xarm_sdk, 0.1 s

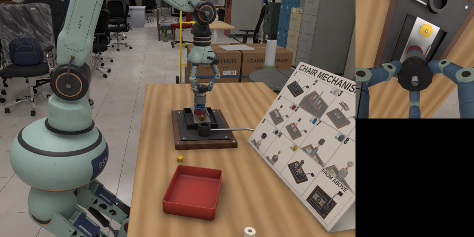R 382 120 991, -1 0 -100, -100 -10 0, 44, tips 0 -30 146, 27 15 146, -26 15 146. Base. Camera 454 -907 1304, -14 91 -39, 99 15 0
arm.set_servo_cartesian([382.1, 120.2, 990.9, 179.7, 0.2, -84.5])
arm.set_gripper_position(265)
arm.move_thumb(0.0, -30.1, 146.0)
arm.move_index(26.6, 15.3, 146.1)
arm.move_middle(-25.7, 14.6, 145.8)
base.move(0.0, 0.0, 0.0)

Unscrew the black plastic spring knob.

arm.set_servo_cartesian([381.8, 119.9, 991.5, 179.6, 0.2, -84.9])
arm.set_gripper_position(176)
arm.move_thumb(0.0, -15.9, 140.9)
arm.move_index(8.6, 3.8, 138.0)
arm.move_middle(-6.7, 5.2, 137.8)
